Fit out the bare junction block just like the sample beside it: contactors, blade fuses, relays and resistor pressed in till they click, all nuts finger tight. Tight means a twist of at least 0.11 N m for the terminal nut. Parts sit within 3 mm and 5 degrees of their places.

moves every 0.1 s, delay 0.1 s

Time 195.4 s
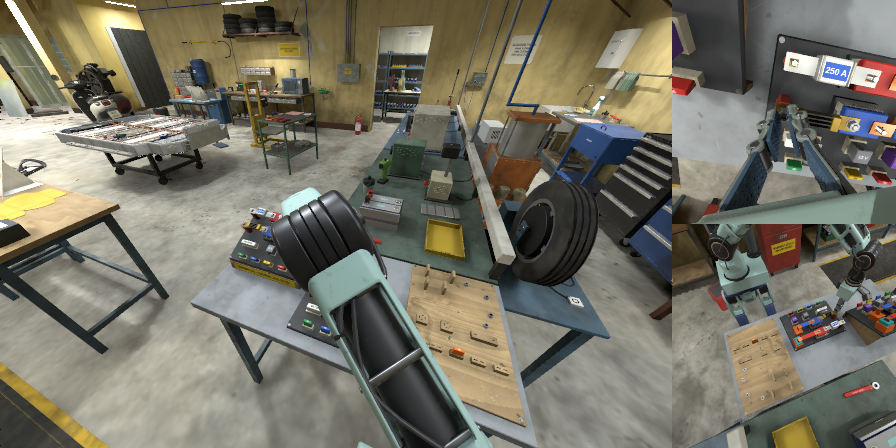C536 R479652376500600500599500488012e495544299

R501501500500554499500e484508494
R501501500500554499500
R501501500500555499500
R501501500500555500500
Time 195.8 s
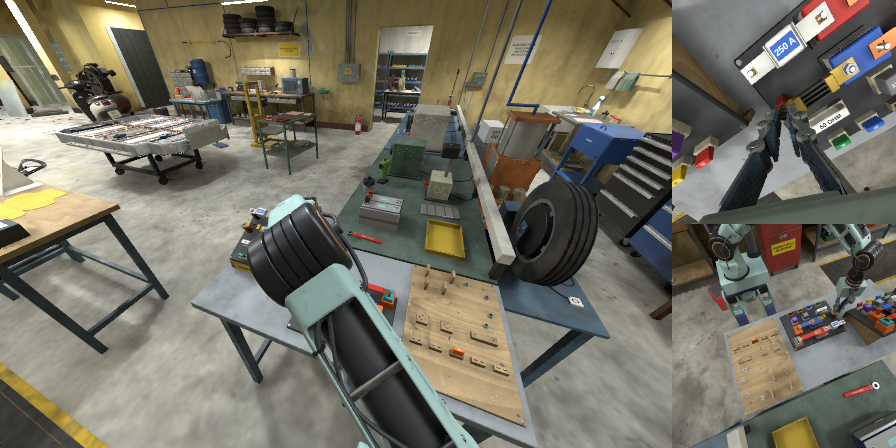C536 R479652376500600500567500426012e491546297

R501501500500554500500e487510495
R500501500500555500500
R500501500500554499500
R500501500500554500500
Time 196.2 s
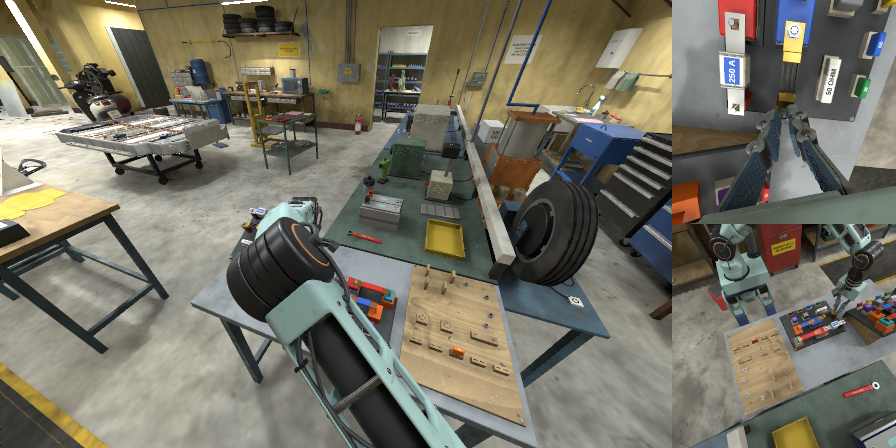C536 R479652376500600500491500400012e485550295

R500501500500555500500e487512495
R500501500500551499500
R500501500500531499500
R500501500500511500500
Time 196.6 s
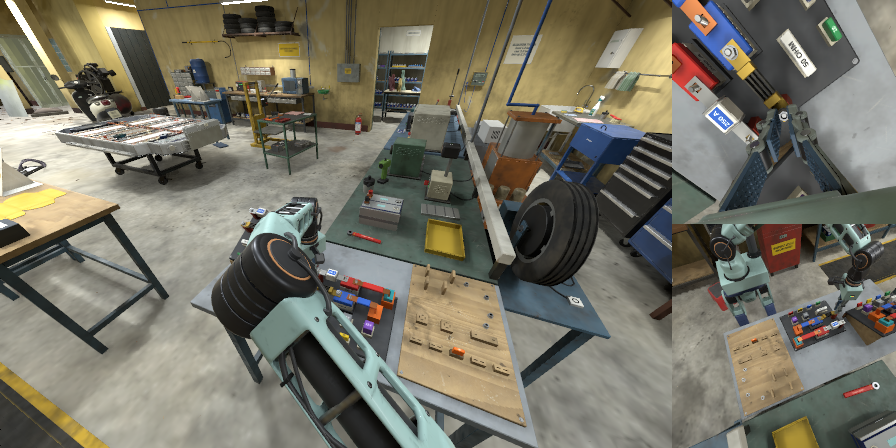C536 R480652376500600500424500436012e480555293

R500501500500502500500
hold
hold
R500501500500500500510
R500501500500500500505
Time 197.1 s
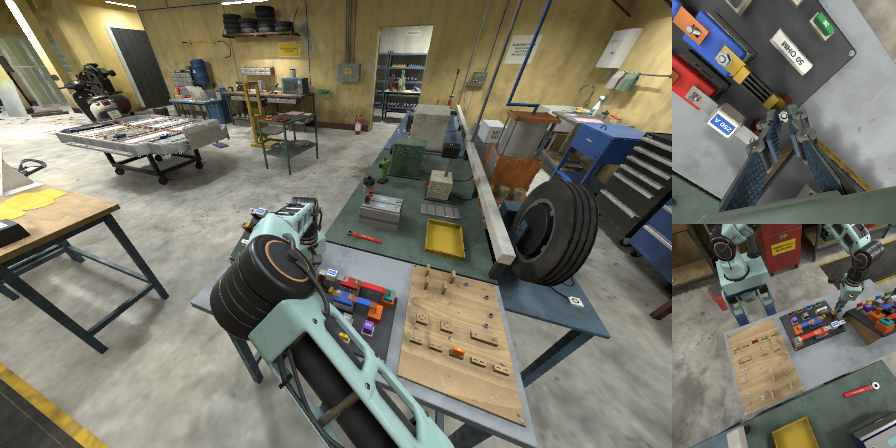C536 R479652376500600500422500437012e480555293

hold
hold
R501501501500496500500
R501499500500476500500
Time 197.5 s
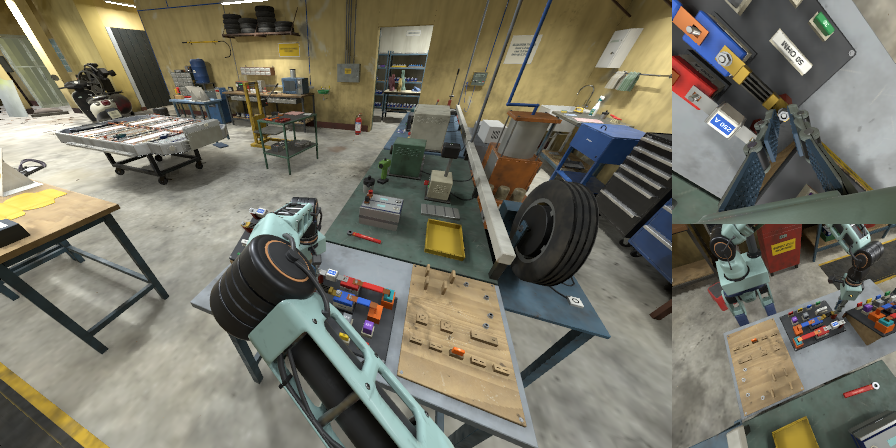C536 R479652376500600500422500437017e480555292

R501496500500456500506
R500496500500446500500
R501498501500445500500e510491504
R500500501500444500500
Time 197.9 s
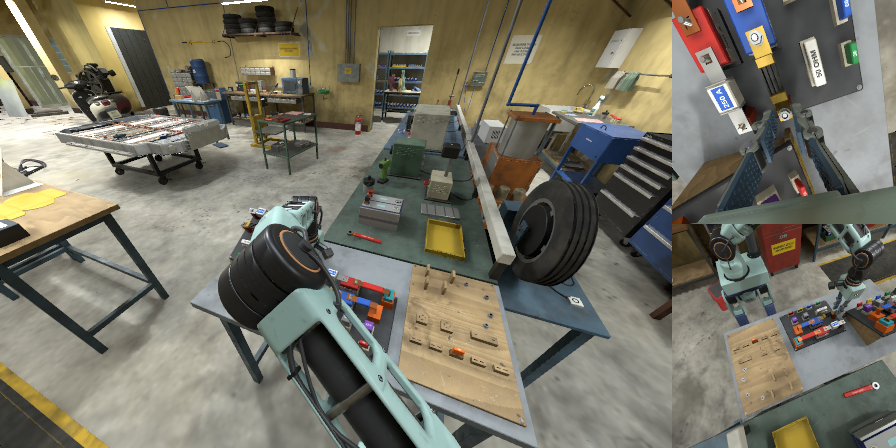C536 R480651376500600500467500406023e484551294

R500500501500444500500
R500499501500445500500
R501500501500445500500e512493505
R500500501500445500500
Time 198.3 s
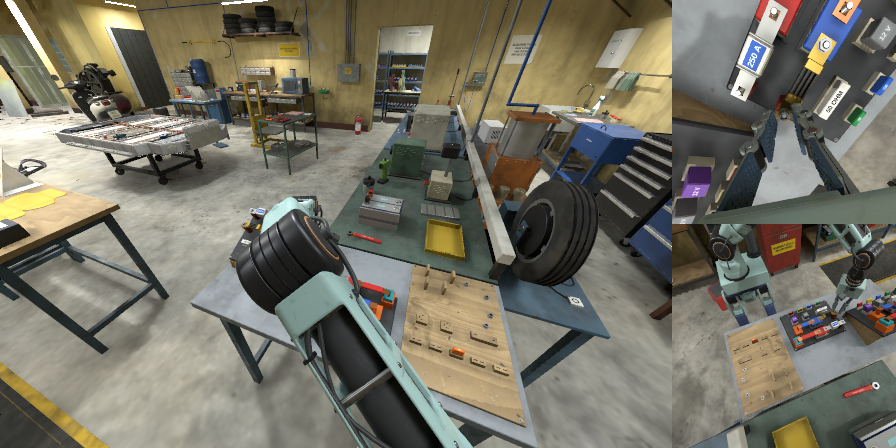C536 R480651377500600500548500412023e489547296

R499500501500445500500
R499499502500444500500
R499500501499445500500e512496506
R498500501499445500500
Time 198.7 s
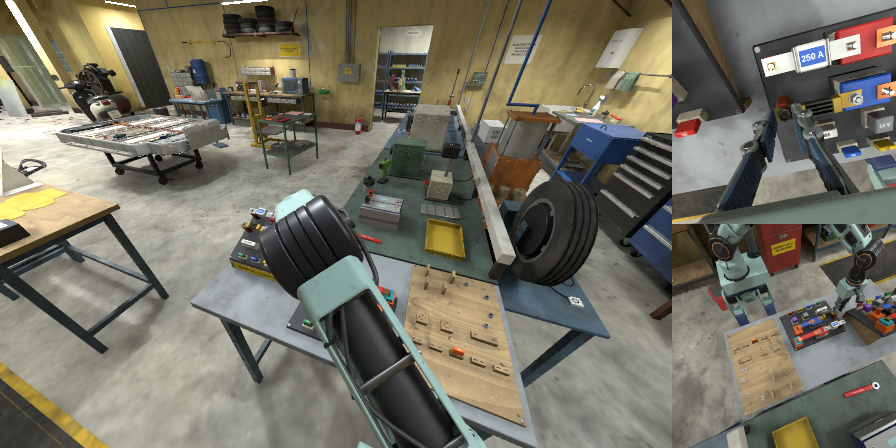C536 R480651377500600501597500477023e495544298

R498500500500445500500
R498500499500445501500
R498501499500444500500e512496505
R498502499500445500500
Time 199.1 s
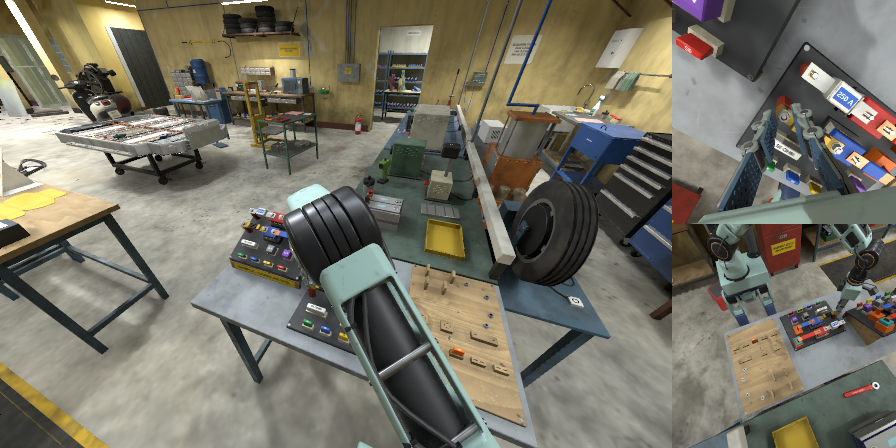C536 R479651377500600500582500557023e500542301

R498503498500446500500
R499503498500445500500
R499503497500448500500e510499505
R500502498500468500500
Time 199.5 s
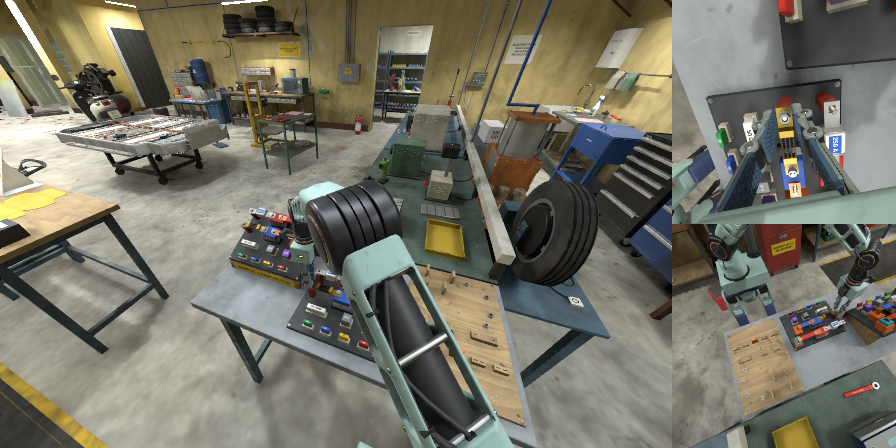C536 R478652377500600501503499600023e507541304

R500501499500489500477
hold
hold
hold
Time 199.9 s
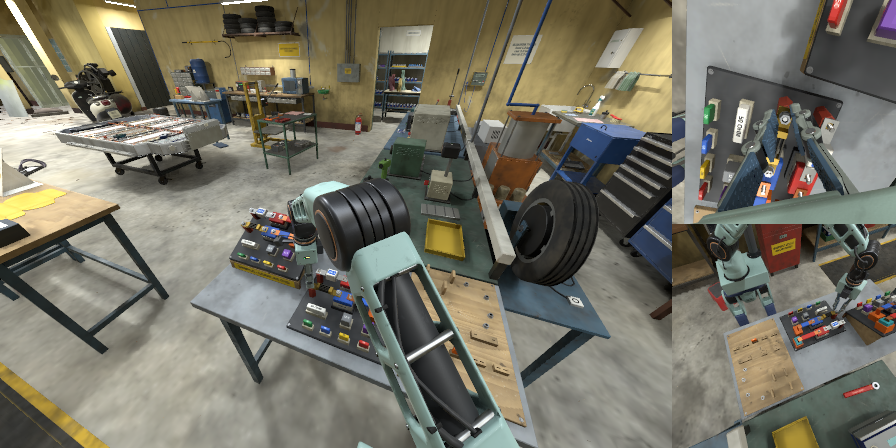C536 R478652376500600501484499599015e507541304

hold
hold
R500500500500504500500
R500500501500523500500
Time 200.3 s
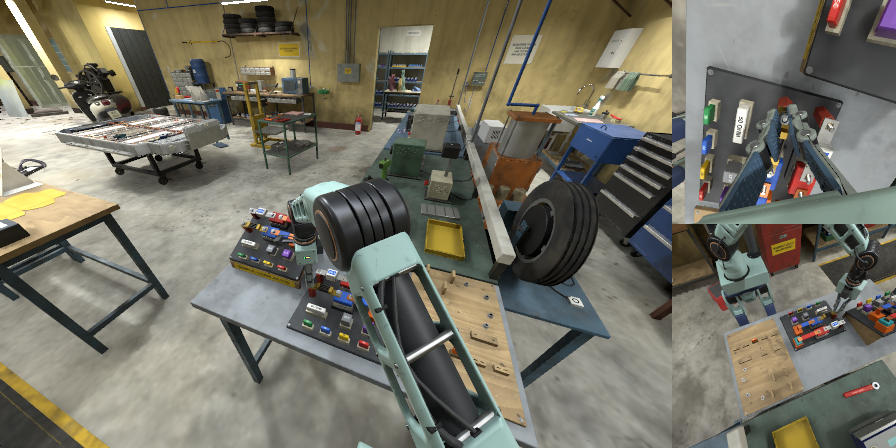C536 R478652376500600501484499599012e507541304

R500500502500544500500
R500500503500554500500
R501500503500555500500e485505495
R502500503500554500500
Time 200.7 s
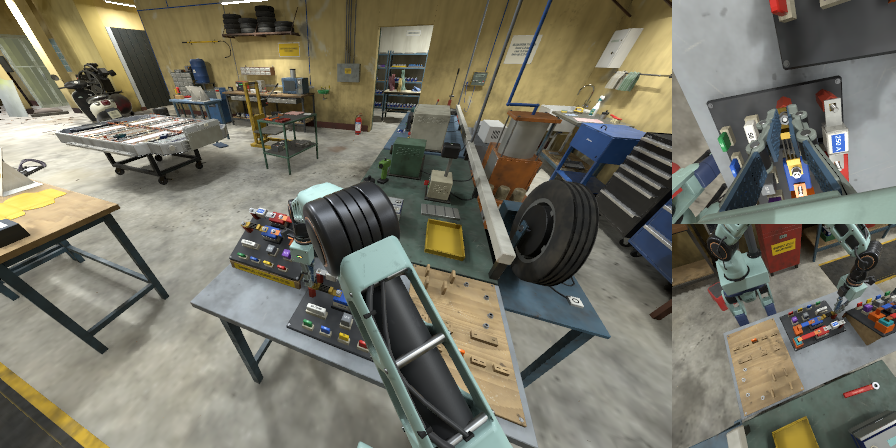C536 R478652377500600500539500592012e504542303

R502500502500555500500
R502500502500556500500
R503500502500555499500
R503500501500554499500e485506493
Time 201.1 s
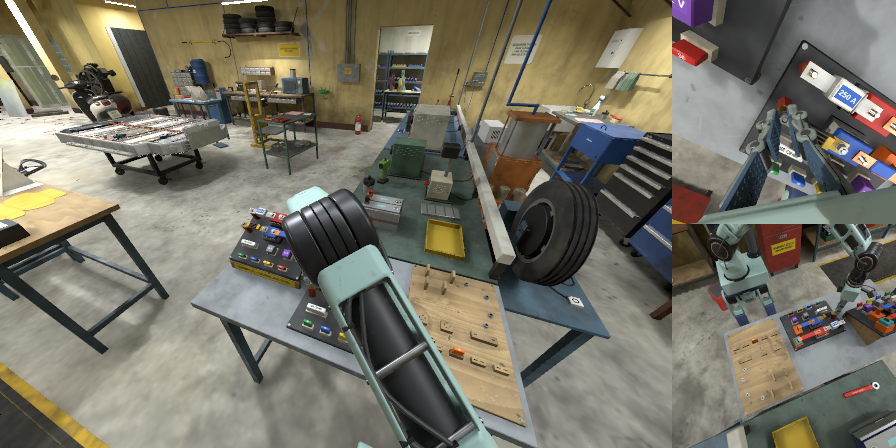C536 R479652378500600500594500533012e498544301

R503500501501552500510
R502500501501533499505
R501501500500511499500
R501502499
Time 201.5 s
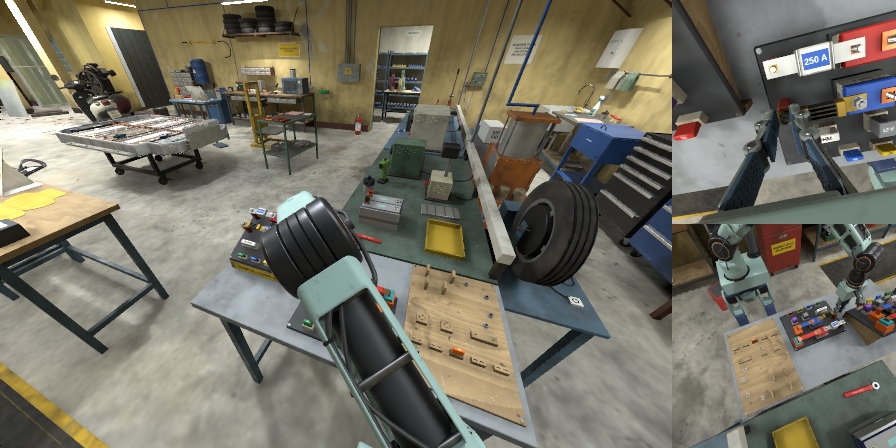C536 R480652378500600500594501466022e493546299

R500500499500496500500
R499496500500476500500
R498494500500456500506
R498495500500446500500
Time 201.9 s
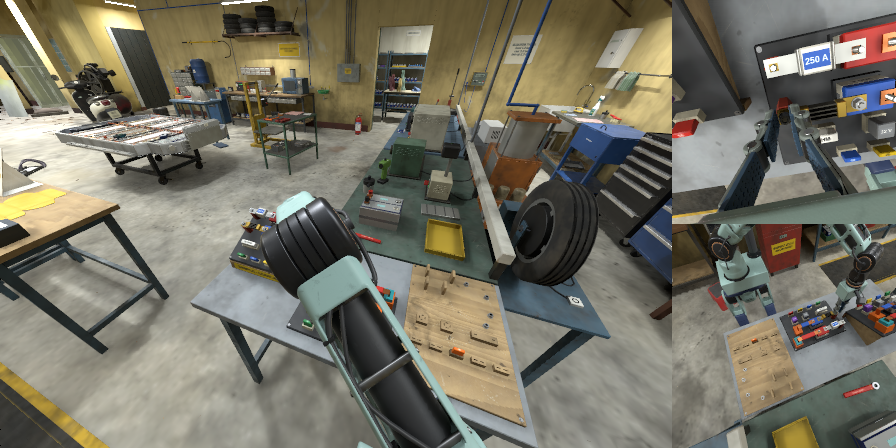C536 R480652378500600500598500478017e494545299

R498498499500445500500e510496504
R497500499500444500500
R497501498500444500500
R498502498500444500500
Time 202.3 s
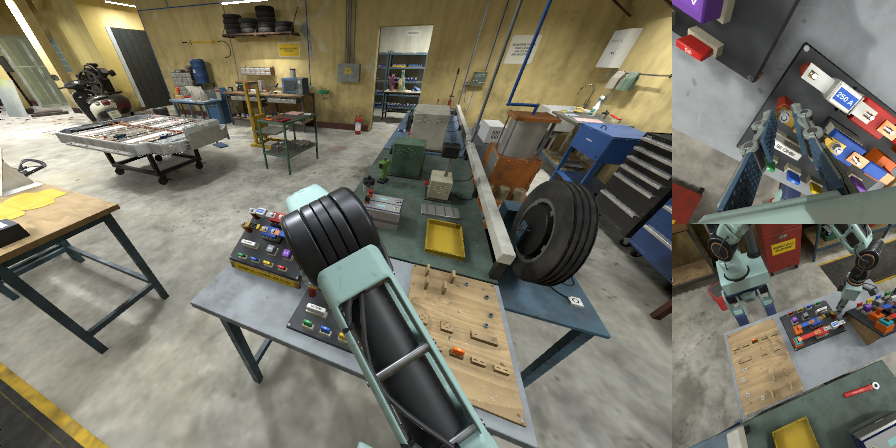C536 R479650378500600500582500557023e500543301

R499503498500445500500
R499504497500445500500
R500504497500448500500e510498505
R500502498500468500500
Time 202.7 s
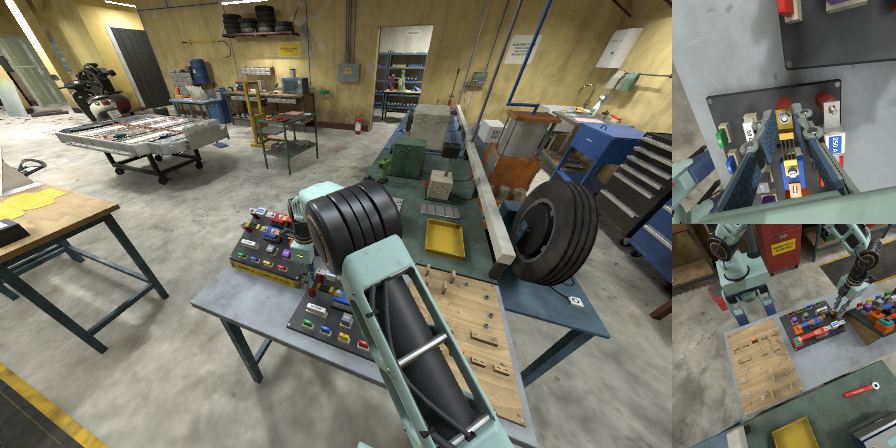C536 R478652376500600501502499600023e507541304

R499500500500490500477
hold
hold
hold
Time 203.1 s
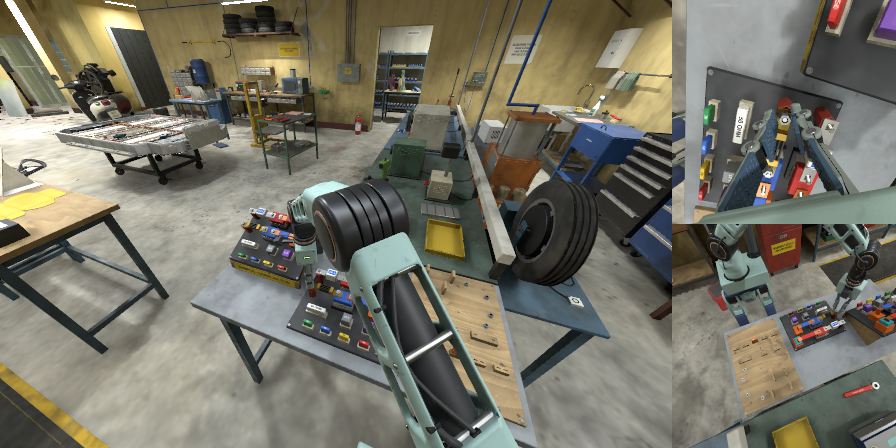C536 R478652376500600501484499599014e507541304

R500500500500500500500
hold
R500500500500504500500
R500501501500523500500
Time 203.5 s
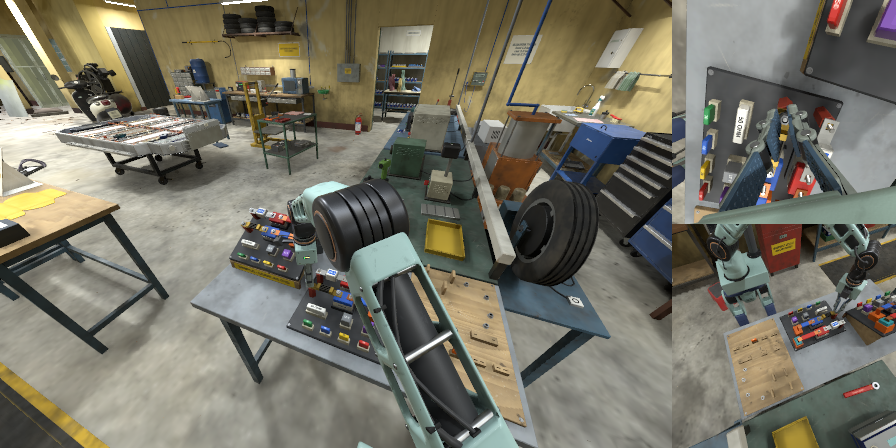C536 R478652376500600501484499599012e507541304

R500501502500544500500
R501501503500553500500
R501501503500555500500
R502501502500556500500e484505494
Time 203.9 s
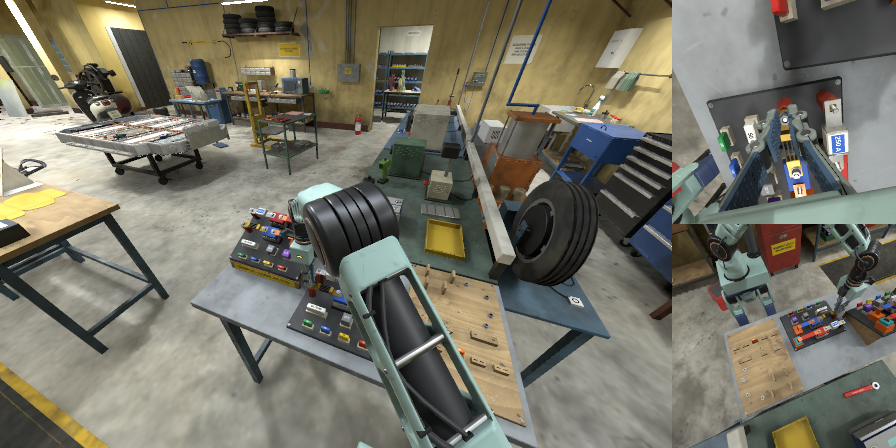C536 R478652377500600500538500593012e504542303

R502501502500555500500
R503501502500555499500
R503501501500555499500
R503501501500555500500
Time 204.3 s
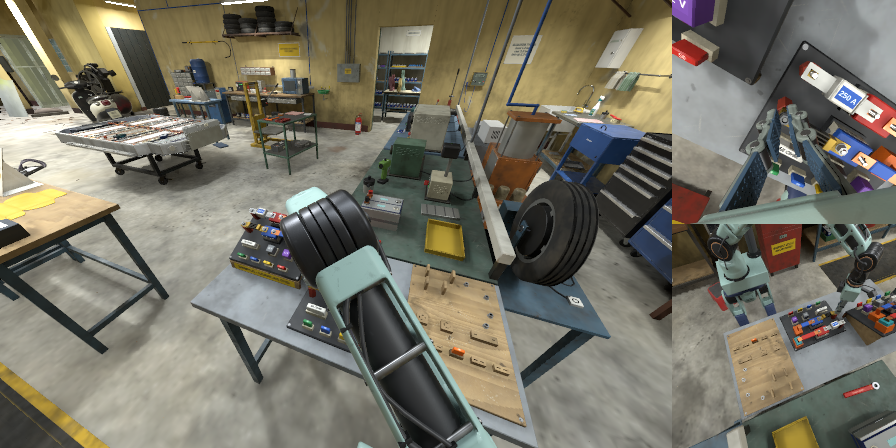C536 R479652378500600500597500524012e496545300

R503501500500551500500
R502500500500533499500e489504495
hold
hold
